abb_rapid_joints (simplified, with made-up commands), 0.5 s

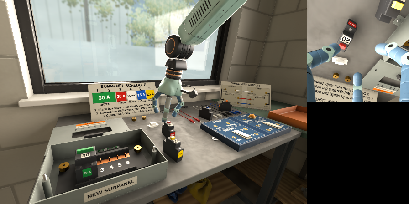R joints 4 7 109 5 46 -83, 445 -21 119, 13 4 -99, 24 97 7, 68, tips 0 -42 146, 36 21 146, -37 21 146. Torso joints 175. Base. Camera 59 332 330, 76 -57 -30, -59 -81 5
MoveAbsJ [4.2,7.3,108.6,4.7,46.2,-83.2], v10, fine, tool0;
g_MoveTo 67.6;
Set_thumb [0.0,-41.7,146.3];
Set_index [36.0,20.8,146.2];
Set_middle [-36.5,20.8,146.2];
Set_torso [174.6];
Set_base [0.0,0.0,0.0];

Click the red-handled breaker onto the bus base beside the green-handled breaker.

MoveAbsJ [9.0,12.7,99.9,2.2,56.7,-85.5], v150, fine, tool0;
Set_thumb [0.0,-41.1,146.0];
Set_index [36.2,21.2,146.1];
Set_middle [-36.9,20.9,146.2];
